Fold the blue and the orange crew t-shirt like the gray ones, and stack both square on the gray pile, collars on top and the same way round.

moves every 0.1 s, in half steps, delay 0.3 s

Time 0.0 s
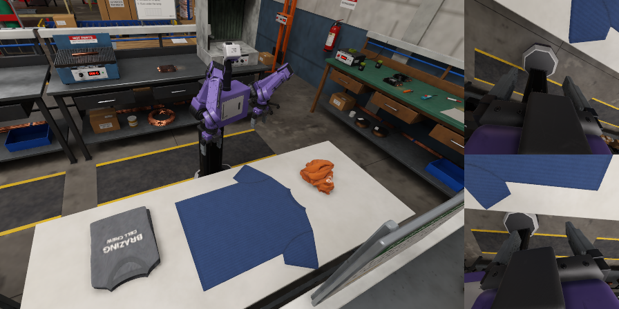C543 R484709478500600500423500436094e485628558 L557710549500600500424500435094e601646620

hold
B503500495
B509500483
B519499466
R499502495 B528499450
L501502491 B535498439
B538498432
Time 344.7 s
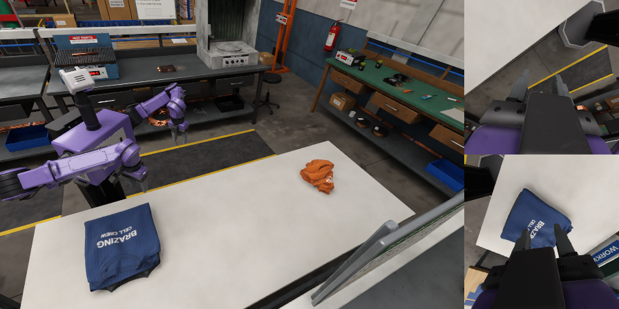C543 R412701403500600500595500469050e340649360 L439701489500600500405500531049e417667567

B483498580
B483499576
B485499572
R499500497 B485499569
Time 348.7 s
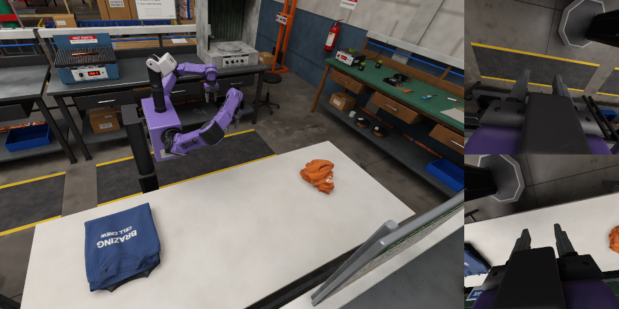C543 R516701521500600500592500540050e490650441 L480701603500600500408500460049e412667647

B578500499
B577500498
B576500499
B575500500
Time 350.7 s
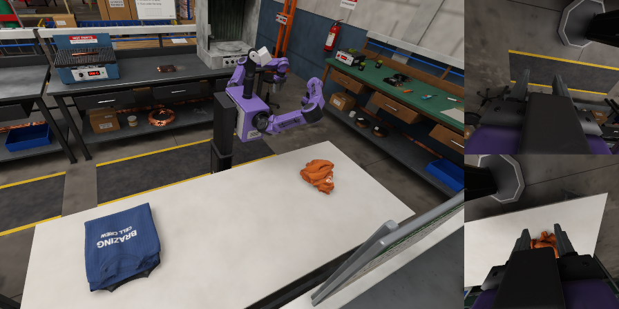C543 R642701575500600500592500540050e616650495 L606701658500600500408500460049e537667702

B515500500
B510500500
B505500500
B502500498
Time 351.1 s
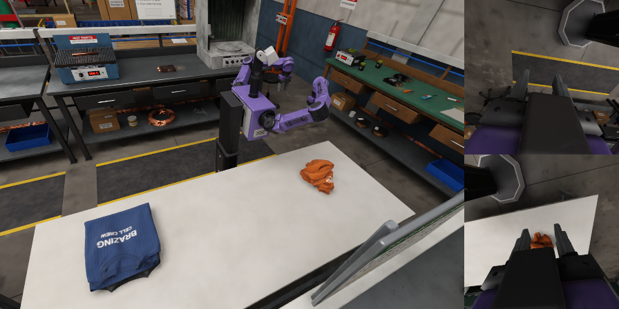C543 R652701580500600500592500540050e627650500 L616701662500600500408500460049e548667707

B501500493
B502500485
B503500477
B504500469
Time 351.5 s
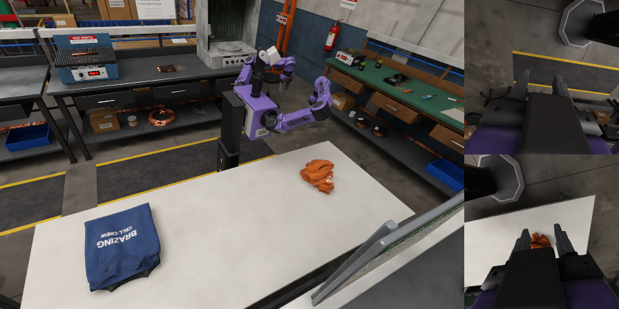C543 R654701580500600500592500540050e628650500 L618701663500600500408500460049e550667707

B505500463
R499500497 B507500456
L499498497 B508500450
B508500444
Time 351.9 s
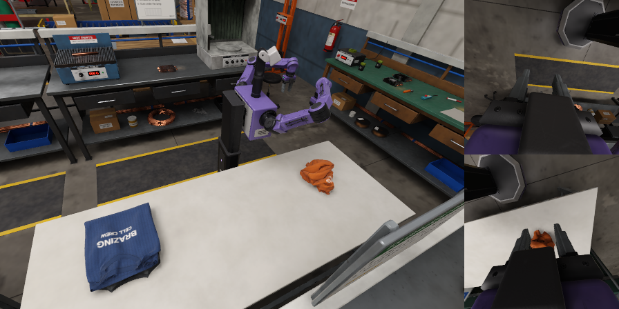C543 R655701574500600500594500534050e624650496 L624701658500600500406500466049e558667707

L502500497 B508500439
B509500434
B511499429
B511499424
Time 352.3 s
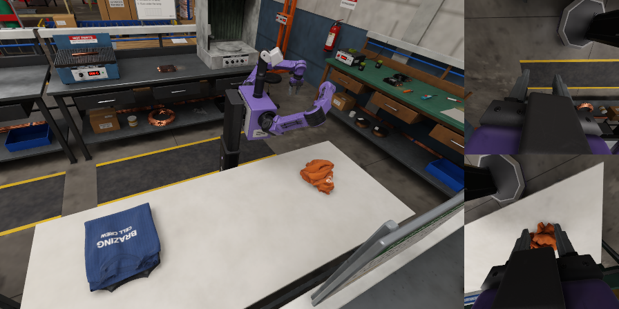C543 R655701559500600500598500521050e614650485 L637701647500600500402500479049e579667704

R501500498 B512499421
L501500498 B512499418
B513499415
B512499413
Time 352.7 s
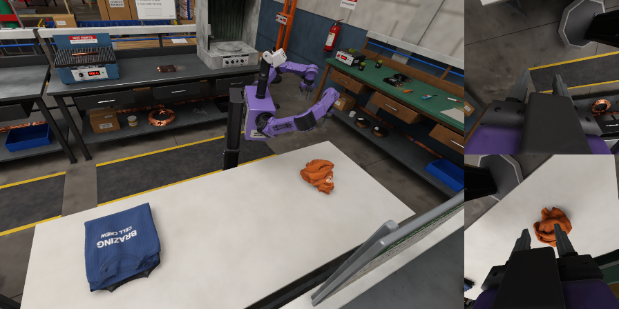C543 R653701537500600500600500501050e598650473 L652701626500600500400500499049e607667694

B513499412
R498500499 B513499412
B513499412
B512499412
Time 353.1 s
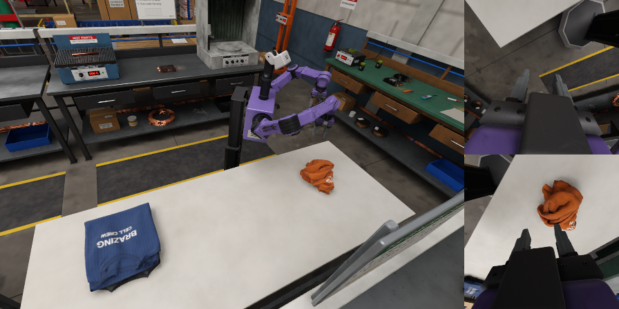C543 R642701508500600500596500473050e569650462 L667701595500600500404500527049e645667669

B512499413
B513499415
B512499418
B512499421
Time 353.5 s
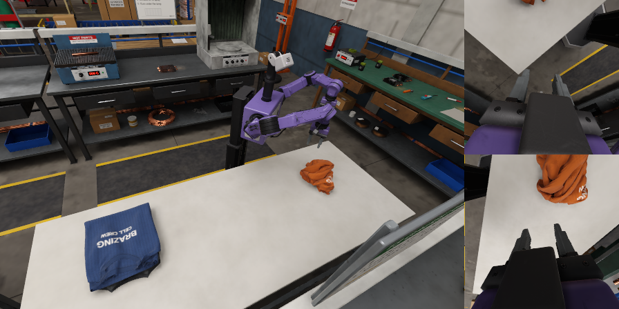C543 R629701489500600500588500453050e550650460 L672701568500600500412500547049e664667649

B511499424
B511499429
B509499434
B509499439
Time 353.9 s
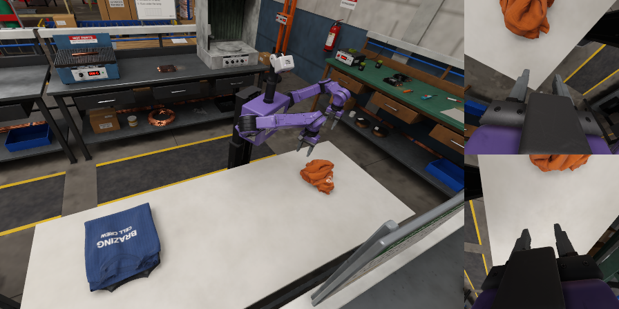C543 R609701471500600500574500433050e526650462 L670701538500600500426500567049e682667618

B508499445
L501500503 B507499451
R502500501 B506499457
B505499463
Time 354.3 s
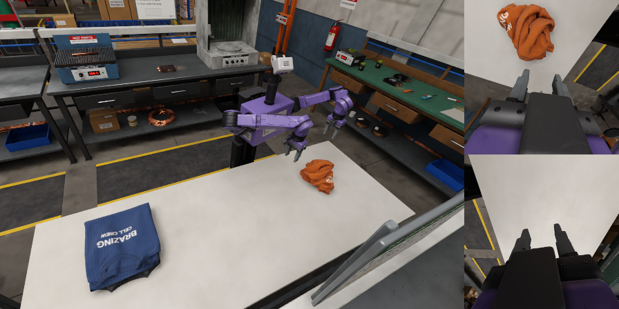C543 R588701460500600500558500418050e503650470 L662701512500600500442500582049e692667585

B505500471
B503500478
B502500485
R503498502 L503500502 B501500492
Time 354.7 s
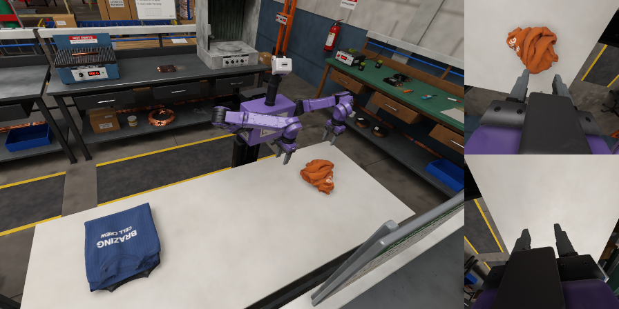C543 R577701456500600500549500413050e495650474 L656701500500600500451500587049e693667572

R503498502
hold
hold
R500500500
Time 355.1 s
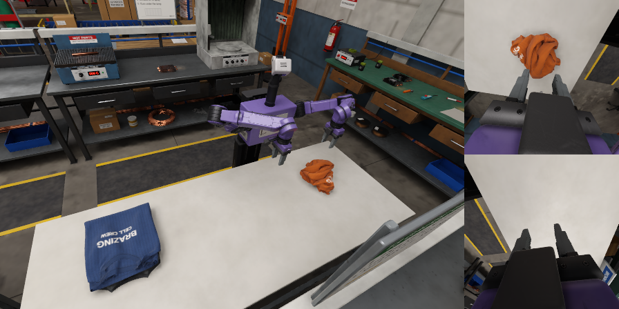C543 R572701455500600500544500410050e491650476 L653701494500600500456500590049e694667565

hold
hold
hold
L501502498
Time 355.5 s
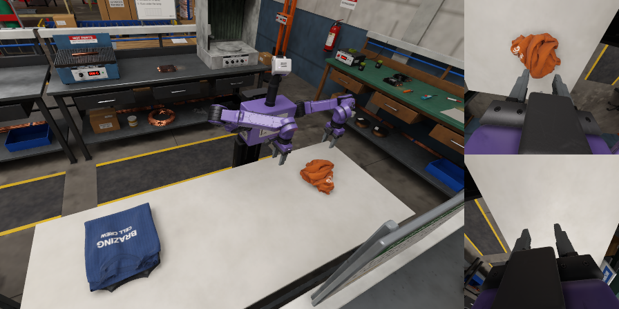C543 R573701455500600500544500410050e492649476 L653701495500600500456500590049e694667565

L505510489502506501500
L507522476504514500500
L513538459506524501500
L519554446509530501500
L522566436511536502500
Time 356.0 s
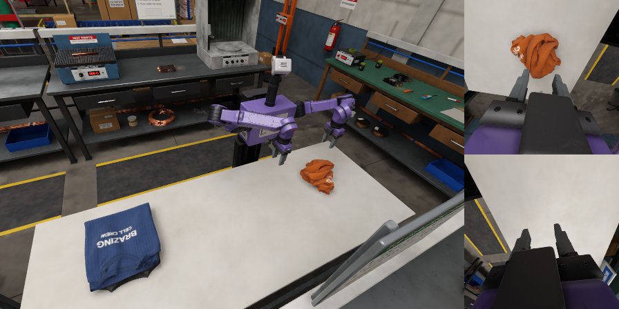C543 R573701455500600500544500410050e492650476 L653702494500600500456500590049e694667565

L523572435511538502500
L522576436511540502500
L520578440511540502497
L519580441511542502500
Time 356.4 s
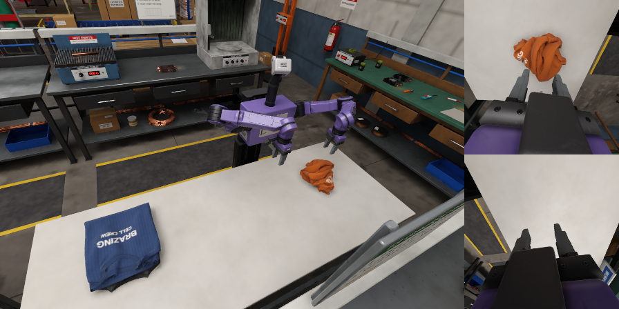C543 R573701455500600500544500410050e492650476 L656708487499600505469495595049e693668559

L517582445511542502500
L517586449511540502500
L515586453512538500500
L514588454510534499500
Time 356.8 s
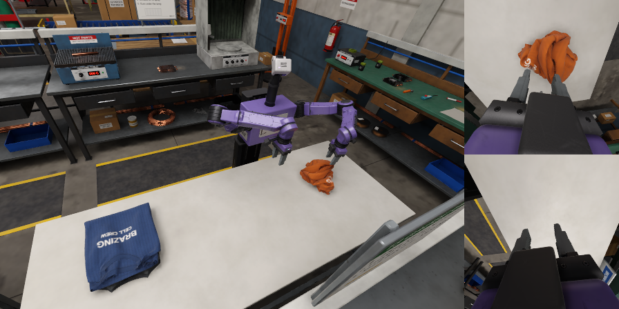C543 R573701455500600500544500410050e492650476 L659720478500599511490489599046e690671550

L512590458508530498500
L511594460508526498500
L508596463508522498497
L507600465508522498497
